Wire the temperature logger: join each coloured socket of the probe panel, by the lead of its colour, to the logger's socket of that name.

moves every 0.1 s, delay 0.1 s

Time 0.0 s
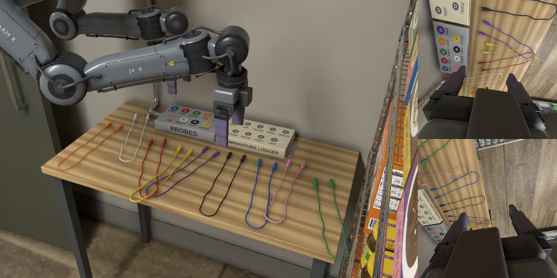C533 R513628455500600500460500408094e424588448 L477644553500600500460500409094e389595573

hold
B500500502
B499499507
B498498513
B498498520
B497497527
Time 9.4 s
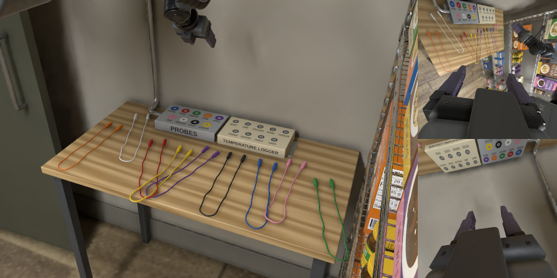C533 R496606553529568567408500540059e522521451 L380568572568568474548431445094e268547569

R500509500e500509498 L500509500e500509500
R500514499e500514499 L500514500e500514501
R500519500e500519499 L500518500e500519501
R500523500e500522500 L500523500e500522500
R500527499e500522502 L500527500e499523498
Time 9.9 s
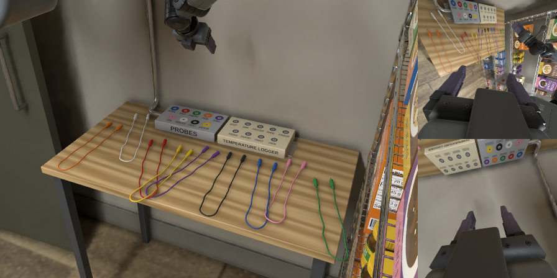C533 R496613553529568567408500540059e522530451 L380575572568568474548431445094e267555568

R500523501e500521501 L500524500e499521499
R500522500e500521500 L500522500e500521499
R500518500e500518499 L500518500e500519500
R500518500e500518500 L500518500e500518500
R500518501e500518500 L500518501e500518500
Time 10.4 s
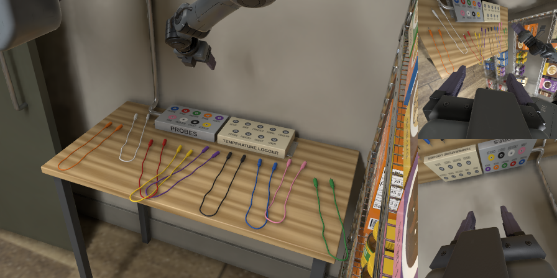C533 R496625553529568567408500540059e522541451 L380588572568568474547431445094e267567568

R500519500500499500500e500517500 L499518500e500518500
R500517500e500518499 L500518500e500518501
R500519500e500521499 L500519500e500520501
R500522500e500522500 L500522500e500522500
R500522500e500522500 L500522500e500522500
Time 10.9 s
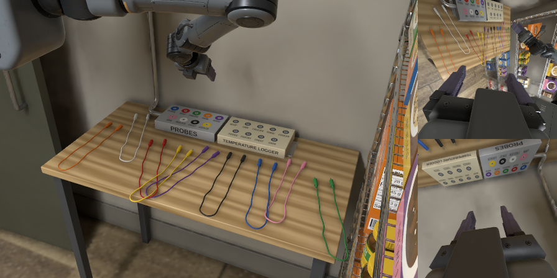C533 R496636553529568567408500540059e522552451 L380598572568568474547431445094e267577568

R500522500e500522500 L500522500e500522500
R500522500e500522500 L500521500e500522500
R500521500e500522500 L500521500e500521500
R500520500e500521499 L500520500e500521500
R500521500e500521500 L500521500e500521500
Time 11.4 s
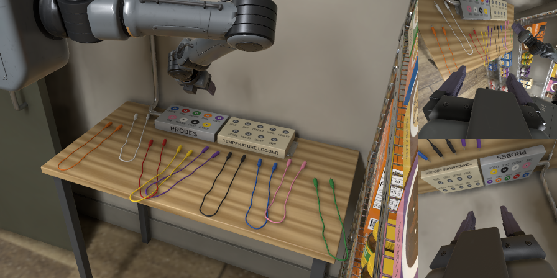C533 R496648553529568567408500540059e522564451 L380611572568568474547431445094e267589568

R500519500e500521499 L500520500e500521500
R500515500e500520497 L500516500e501519502
R500510500e500514497 L500510500e501514502
Re500506499
R500501500
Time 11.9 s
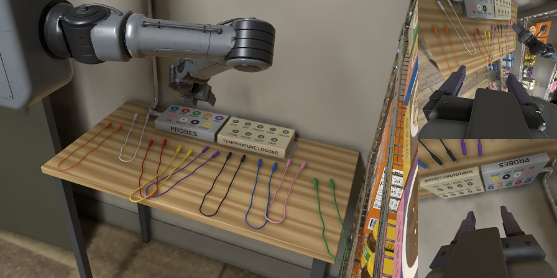C533 R496656553529568567408500540059e521572450 L380619572568568474548431445094e267598569

hold
hold
hold
R507506498502500499503
R516512496504499498504
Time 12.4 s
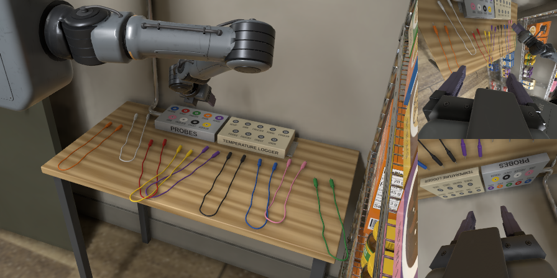C533 R497656553529568567408500539059e521573449 L380619572568568474548431445094e267598569

R523520493506498498500e495513483
R527527493507498497505e496515490
R527536493507498497500e498517501
R526542493507498497500e499522510
R523546494506498498500e499526516
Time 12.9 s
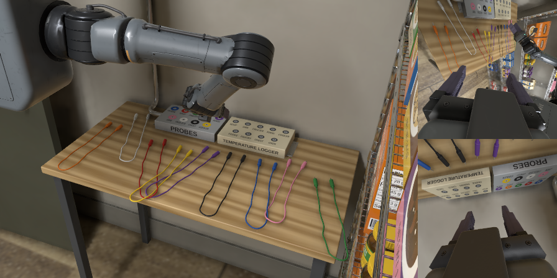C533 R510671549530559575407500537064e520581447 L380619572568568474547431445094e267597569

R519547495506498498500
R513543497505499498500
R507538497504499498500
R504529498e494525512
R502521499501500500500
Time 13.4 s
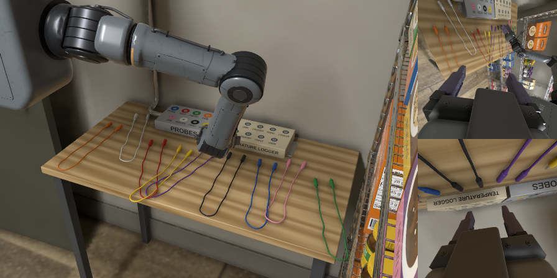C533 R518694547529550581406500534064e518596457 L380619572568568474548431445094e267597569

R501511500
hold
R500500500
hold
R500501499500501500460
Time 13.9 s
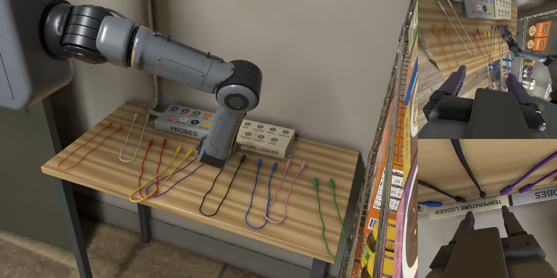C533 R518698547529550581406500534064e517598458 L380619572568568474547431445094e267597569

R500508499500502500460
R499515498500503500460
R499518499
R500517500
R501512500500501500474
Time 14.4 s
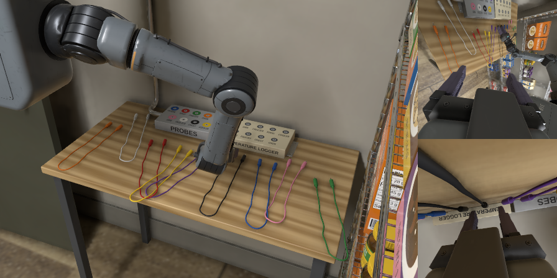C533 R518705547532550581407500537034e515604461 L380619572568568474548431445094e267597569

R500508499
R500504500
hold
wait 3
R500503500
R500504501
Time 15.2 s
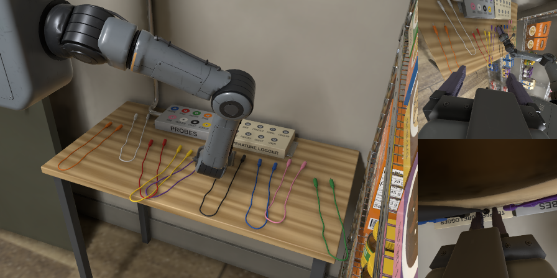C533 R518707546533550580407500538022e515605462 L380619572568568474547431445094e267597569

hold
hold
R499503500
R499502500499499500478
hold
R499501501
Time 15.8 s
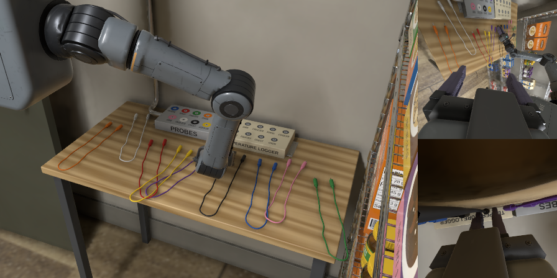C533 R518707546532550581407500537023e515605462 L380619572568568474547431445094e267597569

hold
R500501500
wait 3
R500491500500502504500
R499480500501505509500
R500473501503510518500
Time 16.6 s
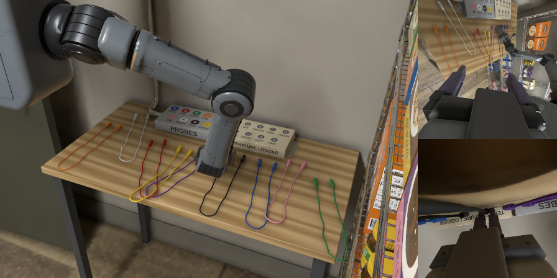C533 R518704546532551580408496539012e516602459 L380619572568568474548431445094e267597569

R499471502505516527500
R498466503506520533500
R497463503506523535500
R495463506506525536500
R491466512506526536500
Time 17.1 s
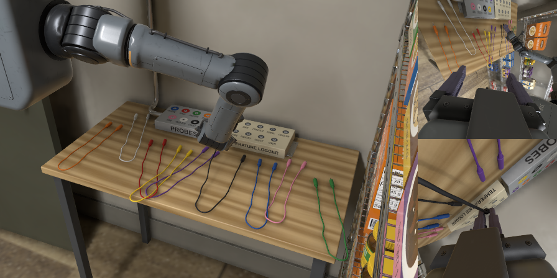C533 R517686548528560575443448564012e519587447 L380619572568568474547431445094e267597568

R485473519505527536500
R481481525504528535500
R479487528504530534500e504501523
R478491530504531534500
R479494530503532533500 L500500500
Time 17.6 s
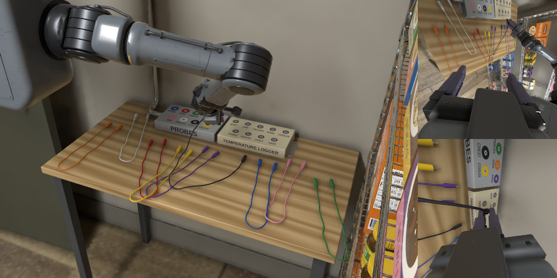C533 R507674560523571567524429567012e521585454 L380619572568568474548431445094e267598569

R479497529502533532500
R479497529501533531500
R479498529501534530500
R480501528501535529500
R481506527500536527500e490514541
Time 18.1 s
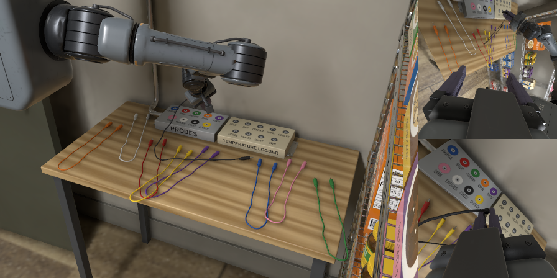C533 R496672576517580557589462526012e519592475 L380619572568568474548431445094e267598569

R482512525500537526500e487515540
R484518524500535524500
R486529518499522515500
R488535513500509506500
R493531507
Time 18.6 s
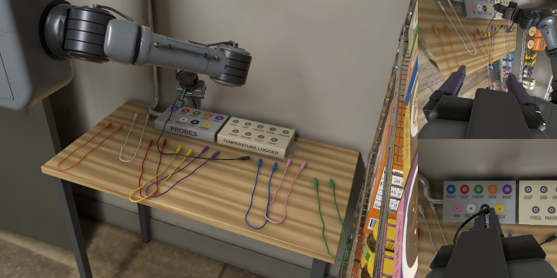C533 R487683589513587548597499474012e511602491 L380619572568568474548431445094e267598569

R497524503
R500513501
hold
hold
hold
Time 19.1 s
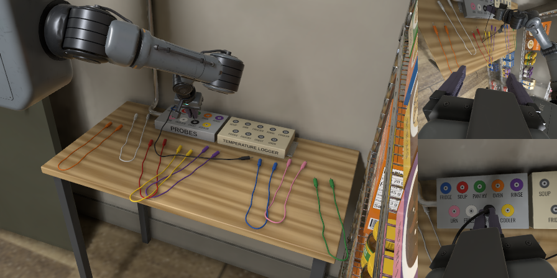C533 R486691590514587548596500473012e509605492 L380619572568568474547431445094e267598569

hold
hold
R501501500
R502503500
R501505499
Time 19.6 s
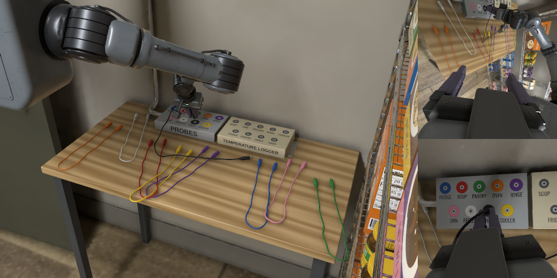C533 R486692590514587548596500473012e509605492 L380619572568568474547431445094e267598569

R500505499
R499505499499500500500
R500506499
hold
hold
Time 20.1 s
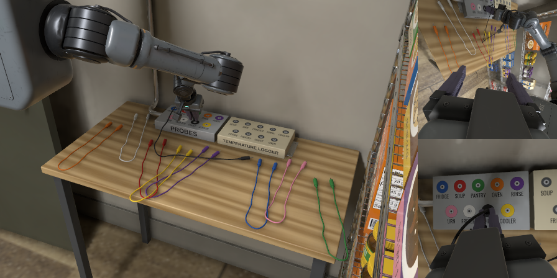C533 R486694590513587548596500473012e509606492 L380619572568568474547431445094e267598569

hold
R500507497498500501500
R499511496e498501504
R499513494498500500500
R498515493497500500500
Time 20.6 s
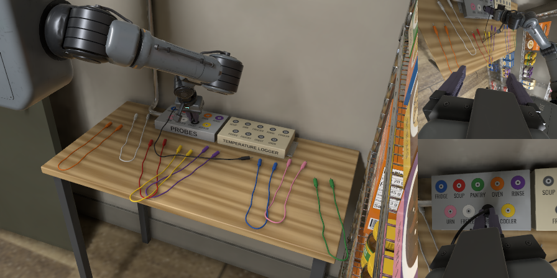C533 R486696590513587548596500473012e509606493 L380619573568568474547431445094e267598569

R498516492496500501500
R498515492
R498516491
R498515492
R498512493497500500500
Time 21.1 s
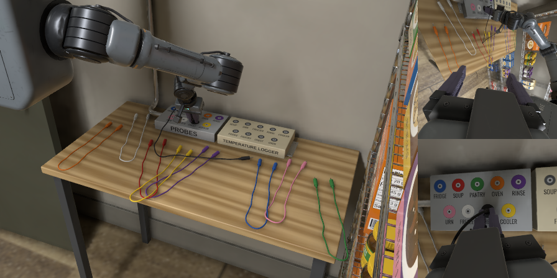C533 R486696590513587548596501473012e508607492 L380619573568568474547431445094e267598569

R499508496498500500500
R499505497
R500502498499499500500
R500502499
hold
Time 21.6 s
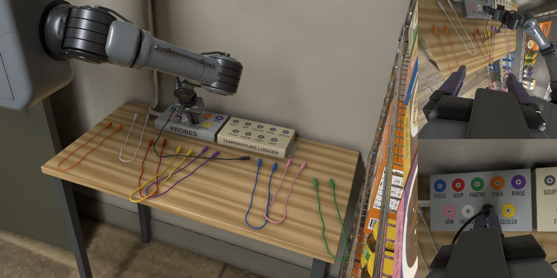C533 R486696590513587548596500474012e508607493 L380619572568568474547431445094e267598569

hold
R500502499499500500514
hold
hold
hold
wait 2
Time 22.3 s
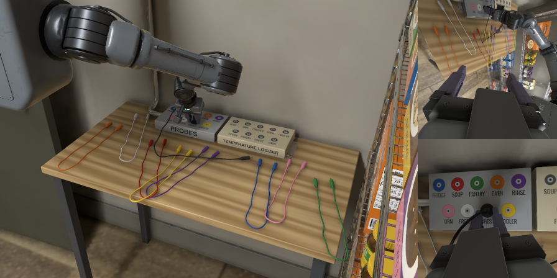C533 R486697590513587547596500474026e508607493 L380619572568568474547431445094e267598569

R500498499
R499489494
R497479489
R496469483
R495461478500499498500e514481484
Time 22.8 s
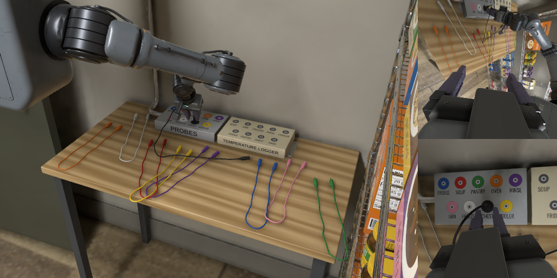C533 R485688585513587547596500474026e512603488 L380619572568568474547431445094e267598569

R500456472500490489500e515475481
R507455467499481479500e515474477
R523466463496476471500e514475472
R538479462493474467509
R548490463490475466500
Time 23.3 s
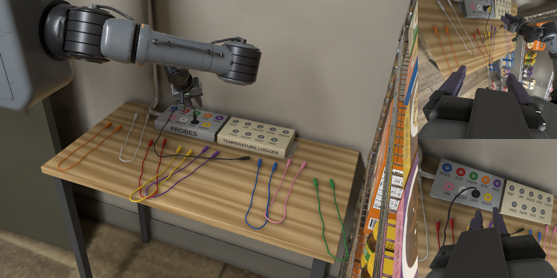C533 R494668567531580551591460508026e519590474 L380619572568568474547431445094e267598569

R551497465487477466516
R551499467483478467500
R550499468479479467508
R548501469476481468500
R545505471474483470507e501492490
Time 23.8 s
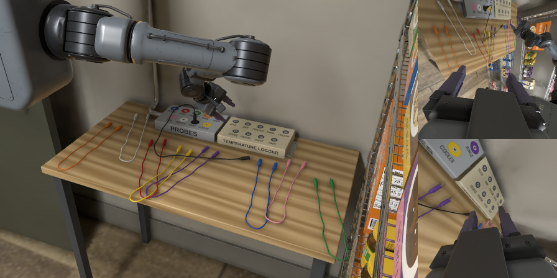C533 R521668549558569543541429558050e521584458 L380619572568568474547431445094e267598569

R538516476471484472500e501499505
R530529482469486473507e500509524
R516541491466487476500e495526543
R505545500465489478500e487544551
R499544504468491482500
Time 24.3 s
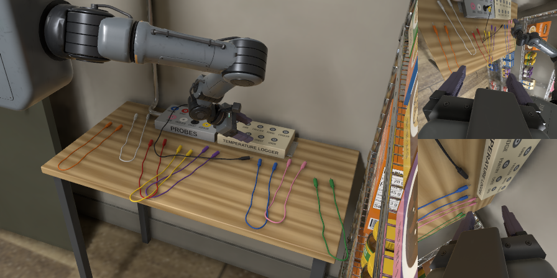C533 R535684541580555524493470595064e519593473 L380619572568568474548431445094e267598569

R497539503472494487500
R497531501482497493500
R498523500491499497500
R500512500
hold
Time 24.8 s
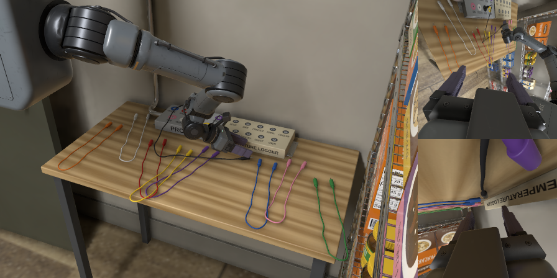C533 R534699542586549513485501599064e511607485 L380619572568568474548431445094e267598569

hold
R497506500501499501460
R495513501
R496516501
R498516500
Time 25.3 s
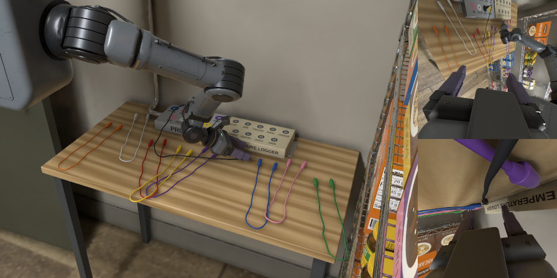C533 R533703542585550514484500599050e510608487 L380619572568568474548431445094e267598569

R500512499
R500507500
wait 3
R500501500500500500476
hold
hold
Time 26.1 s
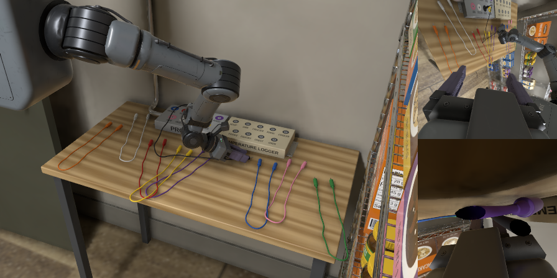C533 R533707542586550514484500599024e508609489 L380619572568568474547431445094e267598569

hold
hold
hold
hold
hold
R500491501503500502500
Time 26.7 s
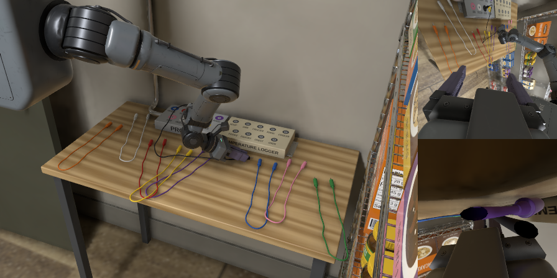C533 R533707542586550514484500599012e508610489 L380619572568568474547431445094e267598569

R500481501508502504500
R502474500517506507500
R502471500526509511500
R501467500532512515500
R501464500535515519500
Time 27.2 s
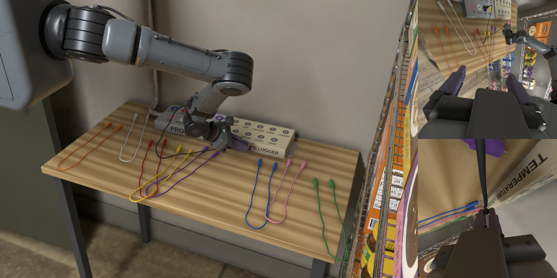C533 R533693542579557523500462592012e517596476 L380619572568568474547431445094e267598569

R502462500535517521500
R503461501533518522500e507473456
R504461504531519524500
R506462508529520525500
R509467514526522526500
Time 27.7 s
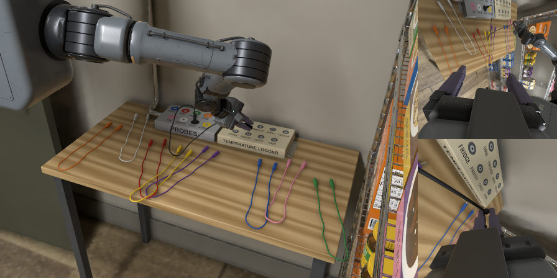C533 R535671544561569538553428546012e521582454 L380619572568568474547431445094e267598569

R513473521524524527500
R517483527522525528500
R518494530520527529500
R516509528518528529500
R514521523515529529500e500509524
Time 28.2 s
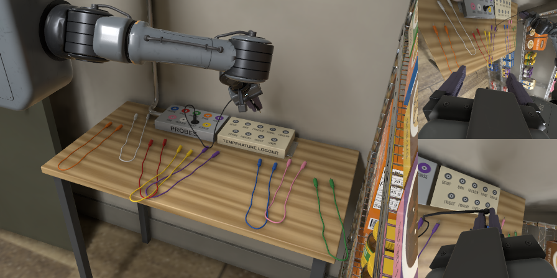C533 R543665558541581543591462484012e521582457 L380619572568568474547431445094e267598569

R512531515513530528500e499512522
R509535510510529526500e498514519
R504540504506518516500
R501540501502506505500
R500534499
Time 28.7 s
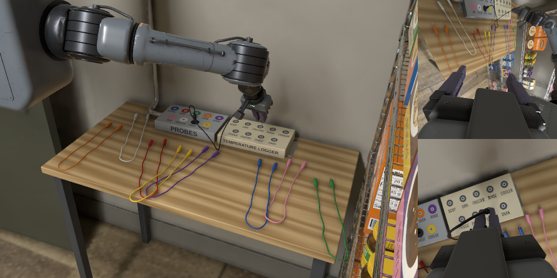C533 R547685563527587542584500446012e520590467 L380619572568568474548431445094e267598569

R500524500
R501512500
R500504500
hold
hold
hold
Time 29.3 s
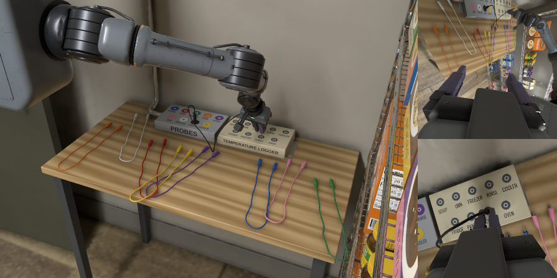C533 R548692563527587542584500446012e519593469 L380619572568568474547431445094e267598569

R500502499
R500503499
R500504500
R500505500
R500506499
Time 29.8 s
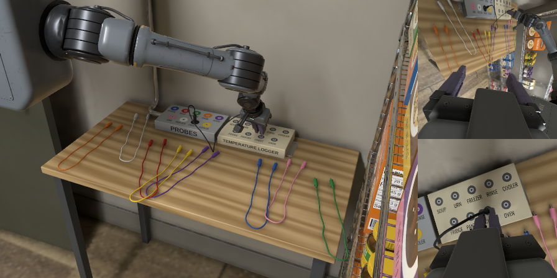C533 R547693563527587542584500446012e519594470 L380619572568568474547431445094e267598569

R499505499499501501500
R499504499
hold
hold
hold
R498507497
